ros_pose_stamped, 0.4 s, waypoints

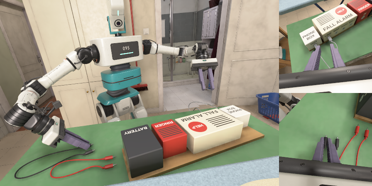R 387 -406 17, 10 60 -79, 99 -16 0, 11. L 589 192 154, 50 -49 -72, -71 -71 0, 32. Base. Camera 909 -471 410, -76 54 -36, 61 79 -9
right_pose: {position: {x: 0.3866, y: -0.4058, z: 0.0169}, orientation: {x: -0.722, y: -0.612, z: -0.247, w: 0.208}}
right_gripper: {position: 0.0113}
left_pose: {position: {x: 0.5893, y: 0.1925, z: 0.1538}, orientation: {x: 0.855, y: -0.356, z: 0.349, w: 0.143}}
left_gripper: {position: 0.0320}
base: {forward: 0.0000, left: 0.0000, turn_left: 0.000}

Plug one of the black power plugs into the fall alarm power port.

right_pose: {position: {x: 0.3878, y: -0.4048, z: 0.0301}, orientation: {x: -0.729, y: -0.604, z: -0.249, w: 0.205}}
right_gripper: {position: 0.0000}
left_pose: {position: {x: 0.5896, y: 0.1924, z: 0.1536}, orientation: {x: 0.855, y: -0.356, z: 0.349, w: 0.143}}
